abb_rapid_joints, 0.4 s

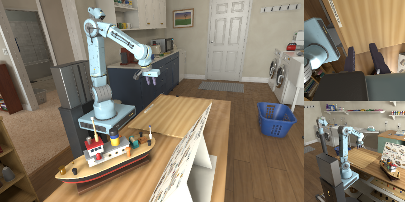R joints 30 0 33 123 0 66 -109, 395 66 1095, 2 26 -97, 99 -10 -1, 31. Torso joints 507. Base. Camera 840 -836 1390, -40 83 -39, 91 41 -6
MoveAbsJ [29.9,0.1,32.8,122.8,-0.3,66.3,-109.2], vmax, fine, tool0;
g_MoveTo 31.4;
Set_torso [506.6];
Set_base [0.0,0.0,0.0];

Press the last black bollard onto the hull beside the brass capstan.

MoveAbsJ [16.5,9.1,40.5,120.2,-8.6,58.2,-94.4], vmax, fine, tool0;
Set_base [0.0,-0.1,0.0];
